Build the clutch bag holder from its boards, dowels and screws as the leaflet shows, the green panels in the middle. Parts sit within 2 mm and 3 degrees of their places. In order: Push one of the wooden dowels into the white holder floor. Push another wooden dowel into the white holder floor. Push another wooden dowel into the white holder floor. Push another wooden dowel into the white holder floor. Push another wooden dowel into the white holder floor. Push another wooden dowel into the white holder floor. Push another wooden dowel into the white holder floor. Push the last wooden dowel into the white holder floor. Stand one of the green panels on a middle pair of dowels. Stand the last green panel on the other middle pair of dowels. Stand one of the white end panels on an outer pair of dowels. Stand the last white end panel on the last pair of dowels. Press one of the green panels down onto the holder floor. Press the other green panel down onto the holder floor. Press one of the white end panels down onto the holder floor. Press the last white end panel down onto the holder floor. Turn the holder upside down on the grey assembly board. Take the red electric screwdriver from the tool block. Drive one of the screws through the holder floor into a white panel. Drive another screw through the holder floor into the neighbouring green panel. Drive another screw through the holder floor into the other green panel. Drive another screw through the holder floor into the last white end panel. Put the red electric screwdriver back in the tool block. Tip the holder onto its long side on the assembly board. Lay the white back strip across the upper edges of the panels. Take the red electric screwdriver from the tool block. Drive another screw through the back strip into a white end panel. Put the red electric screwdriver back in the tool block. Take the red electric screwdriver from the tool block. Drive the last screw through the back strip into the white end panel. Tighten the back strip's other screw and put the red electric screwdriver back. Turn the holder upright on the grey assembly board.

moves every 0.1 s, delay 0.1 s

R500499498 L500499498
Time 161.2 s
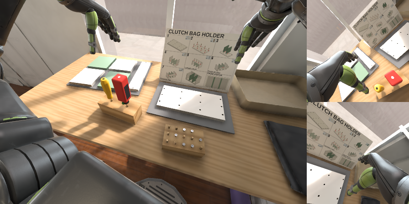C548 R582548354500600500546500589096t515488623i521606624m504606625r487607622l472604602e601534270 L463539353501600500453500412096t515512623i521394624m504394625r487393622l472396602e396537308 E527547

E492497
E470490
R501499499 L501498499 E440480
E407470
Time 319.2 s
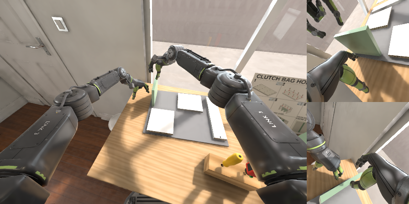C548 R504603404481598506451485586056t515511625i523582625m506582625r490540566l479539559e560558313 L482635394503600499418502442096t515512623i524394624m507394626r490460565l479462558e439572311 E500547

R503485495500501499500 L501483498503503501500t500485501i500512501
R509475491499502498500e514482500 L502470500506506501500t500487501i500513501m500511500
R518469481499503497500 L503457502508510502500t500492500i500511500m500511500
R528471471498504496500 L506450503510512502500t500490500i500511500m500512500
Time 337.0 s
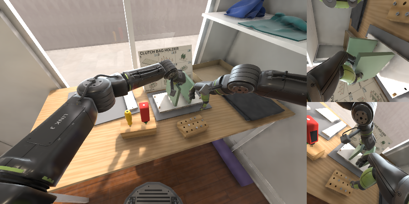C548 R553597338500600500466500594056t515511625i523582625m506582625r490540566l479539559e625544273 L535610389482581556403493478011t515468625i523441625m506443624r490457556l478458551e460561313 E500547

L499499498
L499500498
hold
hold
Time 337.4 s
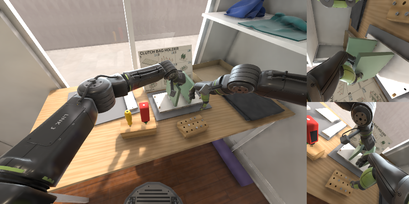C548 R553597338500600500466500594056t515511625i523582625m506582625r490540566l479539559e625544273 L535610389482581556403493478011t515468625i523441625m506443624r490457556l478458551e460562313 E500547

L499499498i499508497m499507497
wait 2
L499497498
L499495498
L498495498
hold
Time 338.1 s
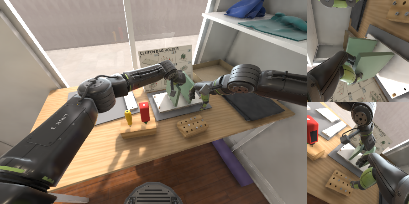C548 R553597338500600500466500594056t515511625i523582625m506582625r490540566l479539559e625543273 L535610389482581556403493478011t515468625i524441625m506443624r490457556l478458551e460562313 E500547

L498496498
hold
hold
hold
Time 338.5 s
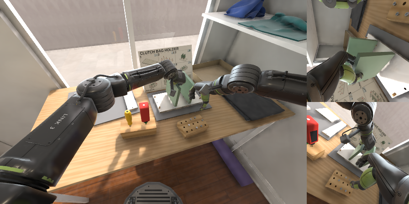C548 R553597338500600500466500594056t515511625i523582625m506582625r490540566l479539559e625543273 L535610389482581556403493478011t515468625i524441625m506443625r490457556l478458551e460561313 E500547

L499498498
hold
L499497498
L499496499
hold
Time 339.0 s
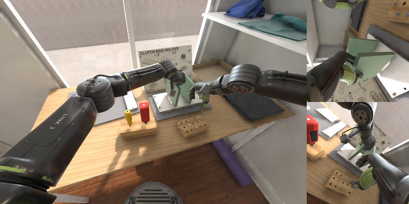C548 R553597338500600500466500594056t515511625i523582625m506582625r490540566l479539559e625544273 L535609389482581556403493478011t515468625i524441625m506443625r490457556l478458551e460561313 E500547

L499498499
hold
hold
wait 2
L499498499t500485495
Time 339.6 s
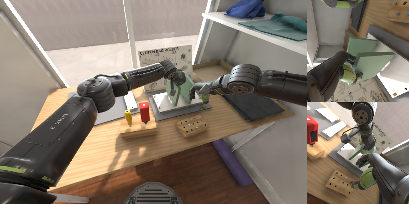C548 R553597338500600500466500594056t515511625i523582625m506582625r490540566l479539559e625544273 L535609389482581556403493478011t515468625i524441625m506443625r490457556l478458551e460561313 E500547

hold
L500498499
hold
hold
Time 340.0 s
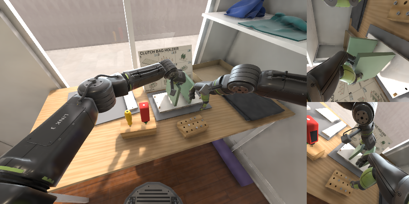C548 R553597338500600500466500594056t515511625i523582625m506582625r490540566l479539559e625544273 L535609389482581556403493478011t514468624i524441625m506443625r490457556l478458551e461561313 E500547

hold
hold
L498497498
hold
L498498498
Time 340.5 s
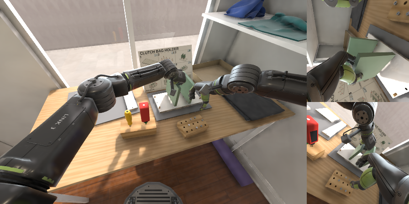C548 R553597338500600500466500594056t515511625i523582625m506582625r490540566l479539559e625544273 L535609389482581556403493478011t514468624i524441625m506443625r490457556l478458551e461561313 E500547

L498498498
hold
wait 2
L500498499500499500500
L501498499
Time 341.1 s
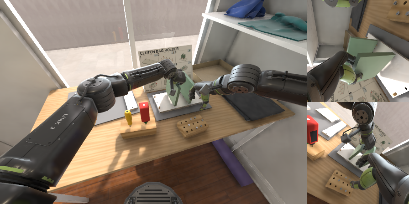C548 R553597338500600500466500594056t515511625i523582625m506582625r490540566l479539559e625544273 L535609389481581556403493478011t514468624i524441625m506443625r490457556l478458551e461561313 E500547

L501498498500499500500
hold
hold
hold
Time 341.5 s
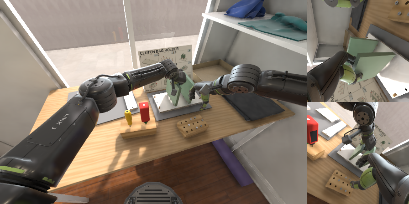C548 R553597338500600500466500594056t515511625i523582625m506582625r490540566l479539559e625544273 L535609389481581555403493477011t514468624i524441625m506443625r490457556l478458551e462561313 E500547

L498499499
hold
L499500498
hold
